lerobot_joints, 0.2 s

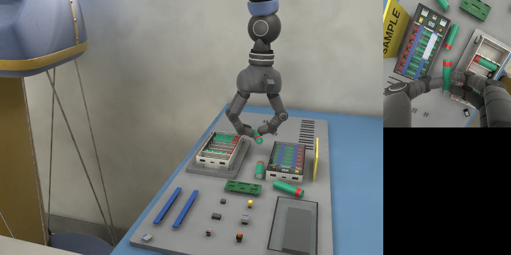R joints 106 24 -127 104 -61 7 -28, 732 -133 70, -3 -6 -100, -96 -26 4, 11, tips 0 -19 159, 15 14 160, -15 15 160. Torso joints 729. Base. Camera 739 -1048 433, -17 92 -36, 98 18 0
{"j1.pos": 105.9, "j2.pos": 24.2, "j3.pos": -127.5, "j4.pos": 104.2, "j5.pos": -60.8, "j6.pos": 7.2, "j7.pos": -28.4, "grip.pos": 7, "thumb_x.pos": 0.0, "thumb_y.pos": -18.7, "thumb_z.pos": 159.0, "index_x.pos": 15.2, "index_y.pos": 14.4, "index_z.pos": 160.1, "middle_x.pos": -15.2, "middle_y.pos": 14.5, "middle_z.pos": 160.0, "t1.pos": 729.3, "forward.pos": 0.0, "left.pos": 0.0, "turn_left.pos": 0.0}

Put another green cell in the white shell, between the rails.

{"j1.pos": 105.9, "j2.pos": 24.3, "j3.pos": -127.5, "j4.pos": 107.1, "j5.pos": -63.6, "j6.pos": 6.1, "j7.pos": -46.6, "grip.pos": 0, "thumb_x.pos": 0.0, "thumb_y.pos": -13.5, "thumb_z.pos": 156.3, "index_x.pos": 15.2, "index_y.pos": 10.4, "index_z.pos": 158.0, "middle_x.pos": -15.2, "middle_y.pos": 10.7, "middle_z.pos": 158.1, "t1.pos": 729.9, "forward.pos": 0.0, "left.pos": 0.0, "turn_left.pos": 0.0}
